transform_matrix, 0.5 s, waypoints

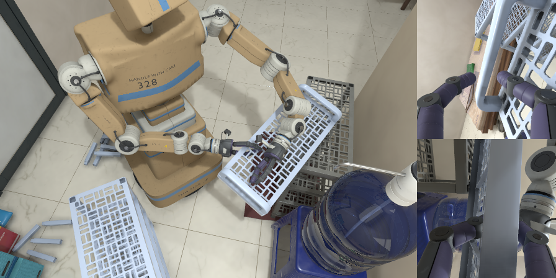R 498 183 662, 67 75 0, 0 0 100, 0, tips 0 3 139, 0 16 149. L 606 84 708, 30 -91 -30, -52 11 -85, 26, tips 0 21 146, 0 -21 147. Camera 872 -267 1588, -47 29 -83, 54 84 -1
right matrix: -0.745 0.000 0.667 0.498 0.667 -0.003 0.745 0.183 0.002 1.000 0.002 0.662; gripper: 0.000; thumb: 0.000 0.003 0.139; index: 0.000 0.016 0.149
left matrix: -0.800 -0.518 0.301 0.606 -0.410 0.107 -0.906 0.084 0.437 -0.848 -0.298 0.708; gripper: 0.026; thumb: 0.000 0.021 0.146; index: 0.000 -0.021 0.147

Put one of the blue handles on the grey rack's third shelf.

right matrix: -0.747 0.001 0.665 0.498 0.665 0.003 0.747 0.183 -0.001 1.000 -0.003 0.662; thumb: 0.000 0.028 0.119; index: 0.000 -0.031 0.118
left matrix: -0.900 -0.313 0.303 0.607 -0.376 0.204 -0.904 0.078 0.221 -0.927 -0.301 0.703
